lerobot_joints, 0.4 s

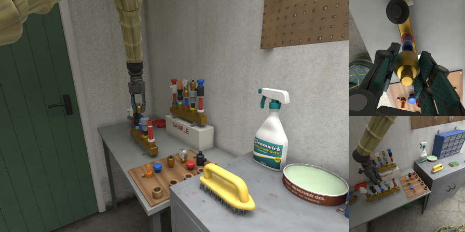R joints 125 5 22 80 -27 -51 10, 872 -94 225, -1 -1 -100, 29 -96 0, 33. Torso joints 727. Camera 16 -543 449, 92 27 -28, 27 -96 -4
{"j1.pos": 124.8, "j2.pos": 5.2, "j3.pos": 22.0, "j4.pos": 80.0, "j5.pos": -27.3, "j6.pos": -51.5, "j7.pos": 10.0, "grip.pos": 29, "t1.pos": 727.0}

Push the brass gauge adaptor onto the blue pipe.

{"j1.pos": 122.8, "j2.pos": 4.6, "j3.pos": 21.8, "j4.pos": 78.7, "j5.pos": -27.6, "j6.pos": -50.1, "j7.pos": 10.2, "grip.pos": 1, "t1.pos": 727.5}
